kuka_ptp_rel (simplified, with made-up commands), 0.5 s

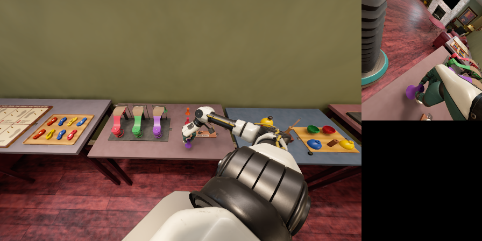R joints -11 60 98 92 -65 -66, 340 -411 93, 0 0 -100, 44 90 0, 6, tips 16 31 124, 16 60 125, 7 45 63, -10 41 57, -22 41 51. Torso joints 434. Base. Head -44 46. Camera 48 -62 758, 50 -48 -73, -69 -72 0

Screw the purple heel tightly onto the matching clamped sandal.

PTP_REL {A1 26.70, A2 -19.99, A3 -5.81, A4 -22.98, A5 -18.82, A6 16.67}
GRIP(0.0)
SET_little({little_x -0.3, little_y 1.0, little_z 0.2})
